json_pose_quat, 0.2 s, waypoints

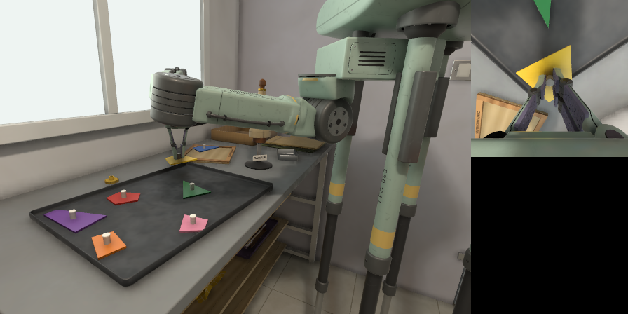R 635 -219 78, 0 0 -100, 96 29 0, 12. Base. Camera 443 665 319, -1 -96 -27, -100 0 2
{"arm": {"position": [0.635, -0.219, 0.078], "rotation": [0.001, 0.594, 0.804, -0.002], "gripper": 0.012}, "base": [0.000, 0.000, 0.000]}

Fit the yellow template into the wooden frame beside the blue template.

{"arm": {"position": [0.615, -0.264, 0.089], "rotation": [0.001, 0.651, 0.759, -0.001], "gripper": 0.000}}
